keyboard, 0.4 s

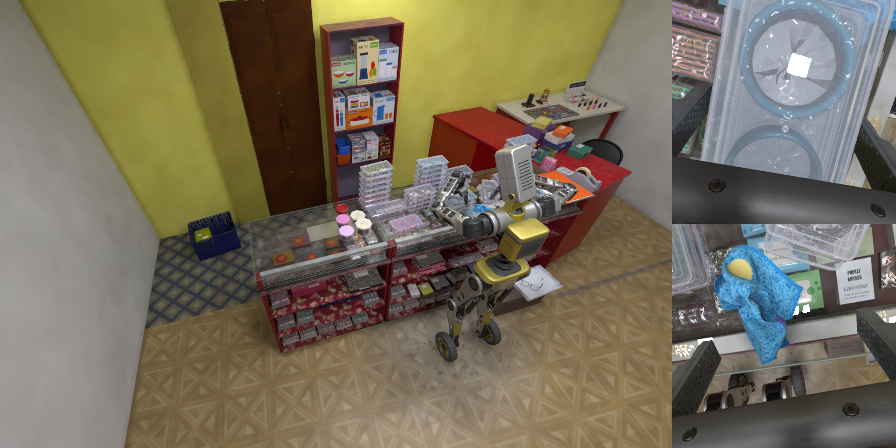R 983 1307 1632, -11 94 32, 95 1 32, 110. L 766 1361 1690, 32 94 11, 34 0 -94, 110. Base. Camera 2359, -3 68 73, 100 5 0

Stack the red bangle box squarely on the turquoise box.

L> a1 r26 s1
